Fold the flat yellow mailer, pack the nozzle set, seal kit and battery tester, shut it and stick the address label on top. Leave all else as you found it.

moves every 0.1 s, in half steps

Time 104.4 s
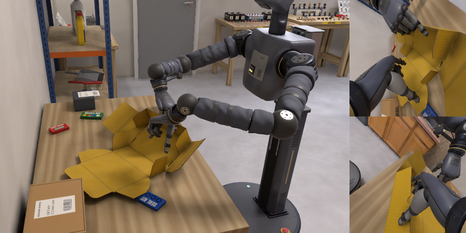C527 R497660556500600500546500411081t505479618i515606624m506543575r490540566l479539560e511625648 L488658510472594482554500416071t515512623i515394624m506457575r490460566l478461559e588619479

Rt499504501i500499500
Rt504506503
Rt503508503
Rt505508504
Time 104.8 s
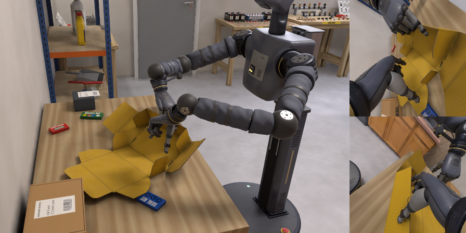C527 R497660556500600500546500411075t509484621i515605624m506543575r490540566l478539560e511625647 L488658510472594483554500416071t515512623i515394624m506457575r490460566l478461559e588619479

Rt503507503i500501500
Rt503506502
Rt504504501
hold
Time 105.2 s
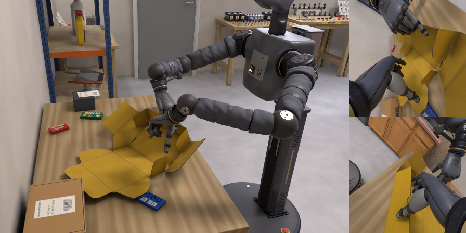C527 R497660556500600500546500411069t514490623i515606624m506543575r490540566l478539560e511625647 L488658510472594483554500416071t515512623i515394624m506457575r490460566l478461559e588619479

Rt502501500
Rt501499500
hold
Rt500499500
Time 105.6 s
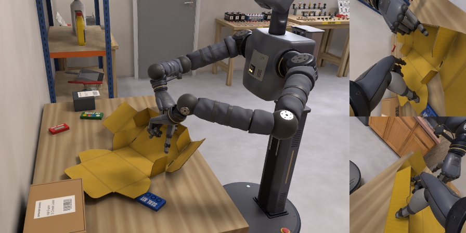C527 R497660555500600500547500411070t517489623i515606624m506543575r490540566l478539560e511625647 L488658510472594483554500416071t515512623i515394624m506457575r490460566l478461559e589619479

Rt499499500
hold
hold
Rt498499499
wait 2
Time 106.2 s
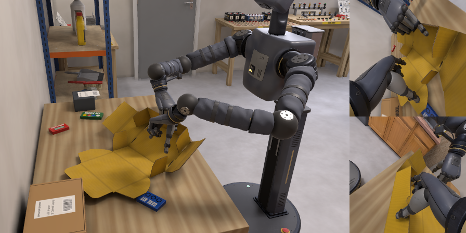C527 R497660555500600500546500411071t515488623i515606624m506543575r490540566l478539560e511625647 L488658510472594483554500416071t515512623i515394624m506457575r490460566l478461559e588619479

Rt499500500
Rt499501500
Rt499502500
Rt499502500
Rt500503501
Rt500504501
Rt500505501
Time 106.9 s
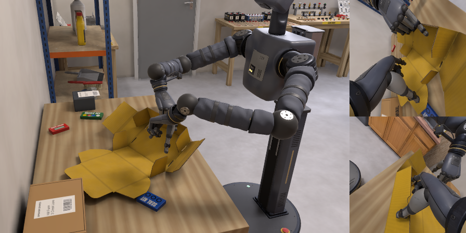C527 R497660556500600500546500411069t515490623i515606624m506543575r490540566l478539560e511625647 L488658510472594483554500416071t515512623i515394624m506457575r490460566l478461559e588619479

Rt500505501
Rt500502501
Rt499500500
Rt499500500
Rt499499499
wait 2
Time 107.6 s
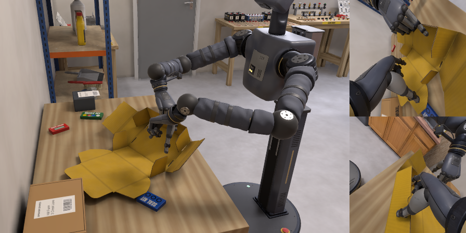C527 R497660556500600500546500411067t516492623i515606624m506543575r490540566l478539560e511625647 L488658510472594483554500416071t515512623i515394624m506457575r490460566l478461559e588619479

Rt500501500
hold
hold
hold
hold
hold
hold
hold
hold
hold
hold
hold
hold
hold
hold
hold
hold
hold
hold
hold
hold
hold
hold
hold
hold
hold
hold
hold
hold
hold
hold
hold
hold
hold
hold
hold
Rt499500500
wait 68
Rt500500501
hold
hold
Rt500500499
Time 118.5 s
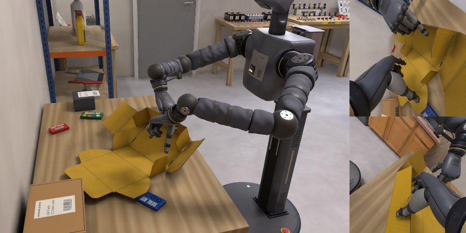C527 R497660556500600500546500411067t516492624i515606624m506543575r490540566l478539560e511625647 L488658510472594483554500416071t515512623i515394624m506457575r490460566l478461559e588619479

hold
hold
Rt499500500
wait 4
Rt499500500
hold
hold
hold
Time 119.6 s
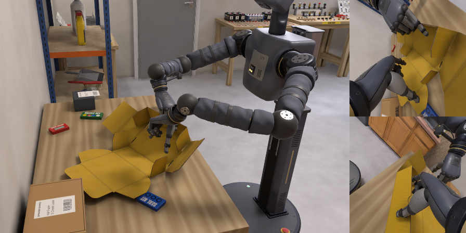C527 R497660556500600500546500411067t516492623i515606624m506543575r490540566l478539560e511625647 L488658510472594483554500416071t515512623i515394624m506457575r490460566l478461559e588619479

hold
hold
hold
Rt499501500
hold
hold
Rt499500500
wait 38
R500472500t499502500i500499500
R497446501500498500500t499504501i500496501
R483442501499494502500t500501501
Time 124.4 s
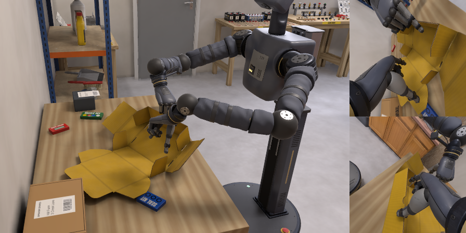C527 R497653556500600500547500412064t515494624i515603624m506543575r490540566l478539560e510622647 L488658510472594483554500416071t515512623i515394624m506457575r490460566l478461559e588619479

R468458501500490500500t500501501i500495501
R451478502500486500500
R444496502500482500500t500502500i500496501
R441514503500480500500t500507501i500493502m500500499r500500499
